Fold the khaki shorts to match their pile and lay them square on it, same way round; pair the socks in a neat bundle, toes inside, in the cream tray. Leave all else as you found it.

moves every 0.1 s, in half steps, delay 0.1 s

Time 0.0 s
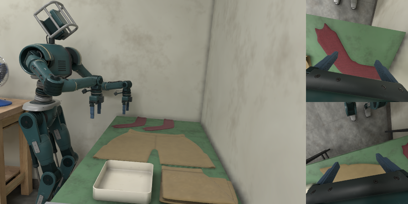C512 R420601609501600500512500599110e382550544 L456619712500600501512499599110e391575748

hold
R507494490499502497500
R518486473498504496500
R527480460499506494500
R532476452497506493500
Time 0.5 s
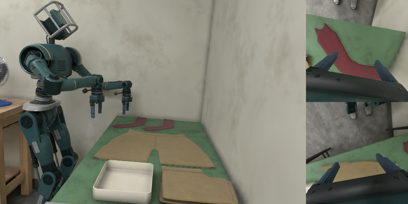C512 R423598604504600499514500599110e380547542 L456619712500600501512499599110e391575748

R537472445497508491500
R539470442497508491500
R543466435497510491500
R547464430498510489500
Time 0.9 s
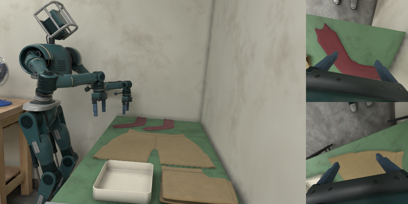C512 R432592591510599496521502598110e376543537 L456619712500600501512499599110e391575748

R550462425496510488500
R551460424496510488500
R552458422494512487500
R552458419494512487500
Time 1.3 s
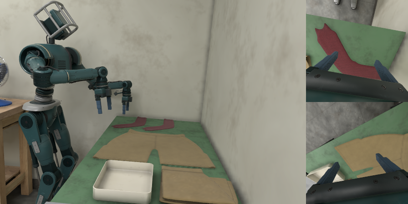C512 R441584577517598493528502596110e373539534 L456619712500600501512499599110e391575748

R552460419496512488500
R552460422496512488500
R551460424494510487500
R550460425494510487500
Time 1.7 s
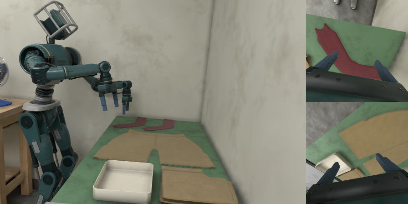C512 R454574557527596488537502593110e372534532 L456619712500600501512499599110e391575748

R545462429496510488500
R543466435496510488500
R541468439497510491500
R537470445497508491500
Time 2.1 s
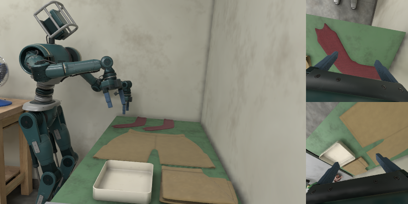C512 R463566543533593483544501590110e374531533 L456619712500600501512499599110e391575748

R531474451496508492500
R526478457497506493500
R519486472499504494500
R509494487
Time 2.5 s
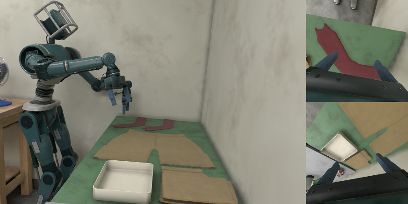C512 R469562534537591480548500588110e376529534 L456619712500600501512499599110e391575748

hold
hold
hold
B500498501
B500493502
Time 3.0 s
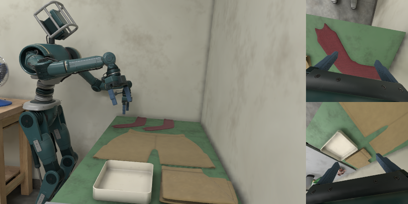C512 R469561533537591480548500588110e376529534 L456619712500600501512499599110e391575748

B500486504
B500479507
B500474509
B500470510
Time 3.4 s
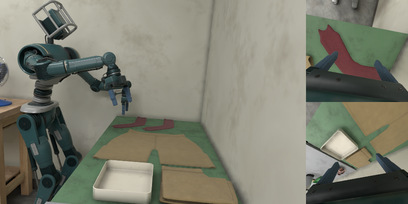C512 R471561529537591480547500588110e378529527 L454619708500600501510499599110e389575741

B501468510
B501466511
B500467511
B500470510
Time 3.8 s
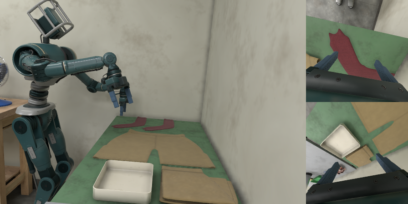C512 R473562519538591482544500590110e381529514 L451619697500600501507499600110e384575729

B500474509
B500478507
B500484505
B500491503
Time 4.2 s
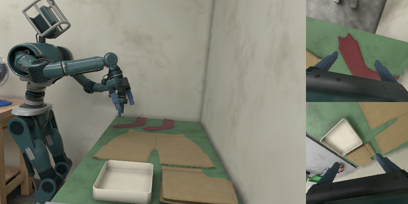C512 R475562512538591483542500591110e383529506 L449619689500600501504499600110e382575720

hold
hold
hold
hold
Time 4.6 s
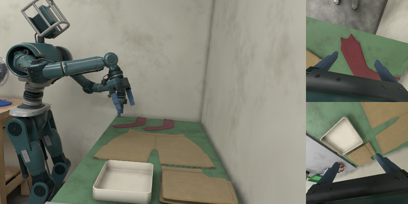C512 R476561511539591483541500591110e383529505 L448619689500600501504499600110e381575720

hold
hold
R500504500
R500508500e500508500 L500498500e502506501
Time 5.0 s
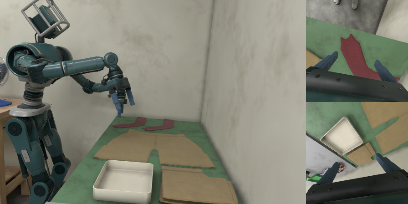C512 R476562511539591483541500591110e383530505 L448619689500600501504499600110e381575720

R500514500e500516500 Le503512502
R500518500e500520500 Le505514503
R500522500e500522500 Le505516503
R500526500e500526500 Le506520502
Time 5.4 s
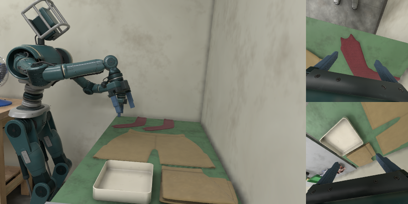C512 R476565511539591483541500591110e383532505 L448619689500600501504499600110e382577720

R500530500e500530500 Le506524502
R500532500e500534500 Le508526503
R500536500e500538500 Le511526502
R500538500e500538500 Le511528502
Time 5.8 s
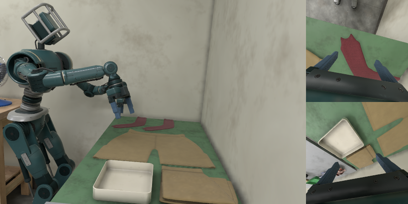C512 R476572511539591483541500591110e383539505 L449619689500600501504499600110e383582720

R500542500e500540500 Le511528502
R500542500e500540500 Le512528501
R500544500e500540500 Le512528501
R500544500e500542500 Le514524504
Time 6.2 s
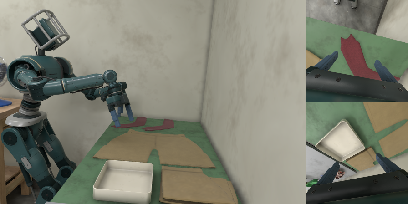C512 R476581511538591483541500591110e383548505 L448619689500600501504499600110e386589721

R500544500e500544500 Le514514514
R500542500e500542500 Le514506522
R500540500e500542500 Le514504522
R500538500e500542500 Le514506519
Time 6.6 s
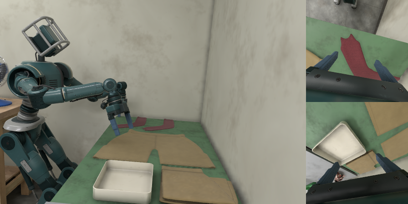C512 R476591511539591483541500591110e383557505 L449619689500600501504499600110e389592723

R500536500e502542501 Le512508515
R500534500e502536501 L500500500e511506512
R500530500e500530500 Le508502513
R500526500e500526500 Le506502509
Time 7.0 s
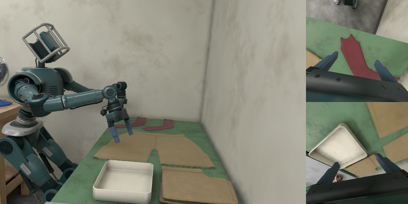C512 R476599511538591483541500591110e383566505 L449619689500600501504499600110e392593727

R500524500e500522500 L498502499e506502506
R500520500e500518500 Le503502507
R500514500e500514500
R500508500e500508500
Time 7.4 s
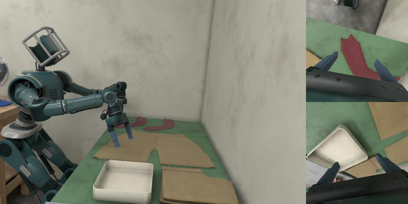C512 R476603511539591483541500591110e383571505 L448619689500600501504499600110e393594729

hold
hold
hold
R494502506502504501460 L505502496500508500460e503492502
R488502511503510502460 L508504491500514500460e507486500
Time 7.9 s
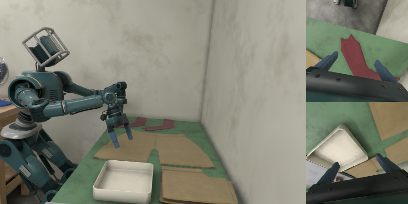C512 R476604511538591483542500591110e383572505 L448619688500600501505499600110e393594729

R486500514503512502460 L509504487500516500460e509482501
R484500516505514503460 L510506485500518500460e510480499
R482504517505516503460 L512506486500520500461e510478499
R481504521505516503468 L512504482500522500500e511476498
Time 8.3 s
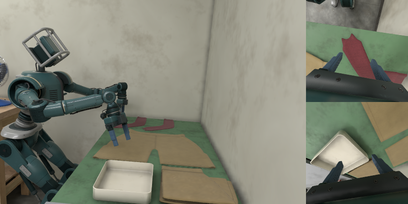C512 R473604514535592482549498587082e383572505 L450620686500600501516499599080e395591729

R479506520507518504500 L513504480500524500500e512478496
R478506522507518504500 L515506481500526500500e513478494
R477506523507520504500 L516508480500526500500e514476493
R477508523507520504500 L516506477498528499500
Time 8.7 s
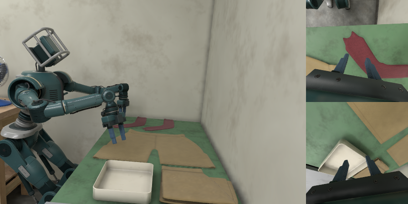C512 R468605519531593482560496580050e382573505 L453621682499600501533499594050e398586728

R477510523508520506500 L516506477498530499500
R474512524508522506500 L517508478500530500500
R474512524508524506500 L518508476500530500500
R474514524508524506500 L519508475500532500500
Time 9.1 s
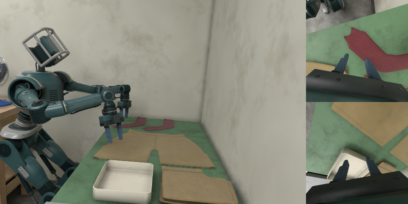C512 R462607524524596483574494567050e382574505 L457623676500600501556500583050e402584723

R473516525508524506500 L519508475500532500500
R474518524508524506500 L519506475501532498500
R474518521508524506500 L519506475499532497500
R474520521508524506500 L519508475498534499500
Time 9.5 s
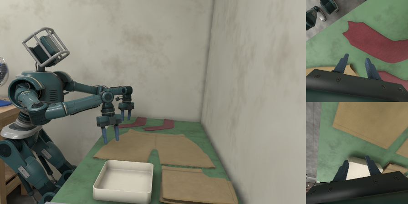C512 R457610529518597485584493554050e382575505 L461624671500600501572500569050e405584718

R476522522508524506500 L517508475500534500500
R477522520508524506500 L517508475500532500500
R476522518508524506500 L519506475500530500500
R477524516508524506500 L518506476500530500500
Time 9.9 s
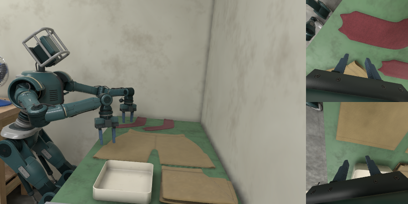C512 R451616534511599489594494535050e381578505 L465626665500600500589500546050e409583711

R479524517507522504500 L517508478500530500500
R479524517507520504500 L517508478498528499500
R481524514507520504500 L516506477499526497500
R482524512507520504500 L513506480501526498500
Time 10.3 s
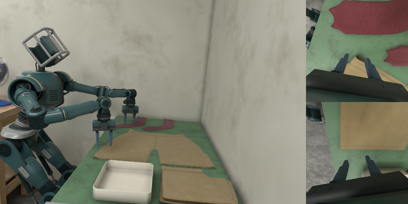C512 R447621538506600493598496518050e379581504 L469628660500600500597500526050e411583705

R484522513507518504500 L513506480500524500500
R485522512507516504500 L514504483500522500500
R486522510505514503500 L513504484500520500500
R487520508505514503500 L512504486500520500500
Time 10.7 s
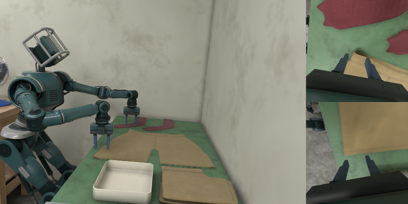C512 R444625540502600496600498506050e378583504 L472629656500600500599500510050e412582701

R490518508505512503500 L511504488498518499500
R491516506503510502500 L508504488498514499500
R495510504502506501500 L504502493500508500500
hold
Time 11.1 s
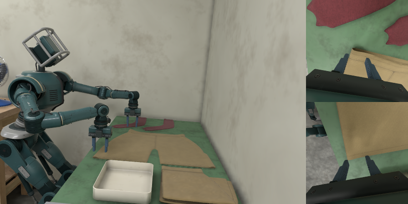C512 R441630542500600500600500496050e377585503 L474630653500600500600500496050e414581697

hold
hold
R496508502 L501510498
R495520504 L502520497
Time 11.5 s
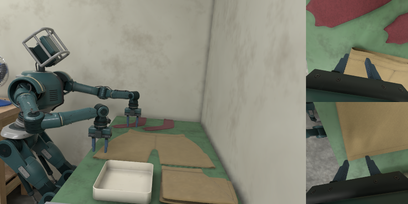C512 R441630542500600500600500496050e377585503 L474630653500600500600500495050e414581697

R494528506 L503528495
R493530507500502500500 L505530496
R493528507 L504528498501500498500
R495522504 L502522497
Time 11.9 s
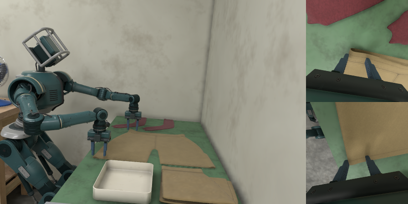C512 R440636543500600500600500495050e376586503 L475636653500600500600500495050e414584695

R496512502 L501512498
L500506500
hold
hold
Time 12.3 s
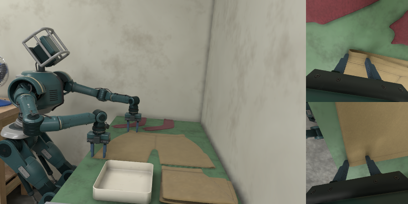C512 R439638544500600500600500495051e376587503 L475638652501600501600500495050e413585695

R500502500
R500504500 L500502500
R500506500 L500504500
L500506500
L501508498
R498506499 L501508498
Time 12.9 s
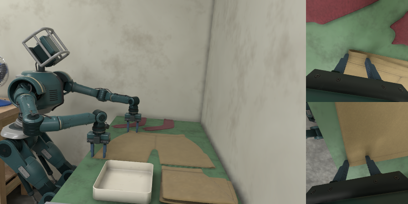C512 R439638544501600500600499495050e376587503 L475639652501600500600499495050e413585695

L500508500
R500508500
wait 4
R498506499501500503494 L500508500499498502495
hold
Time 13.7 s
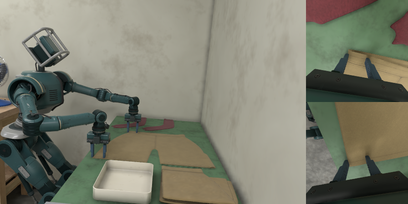C512 R439638544501600500600499495050e375588503 L475639652501600500600499495050e413585695

hold
hold
R498508499499500502495 L500508500502500501495
hold
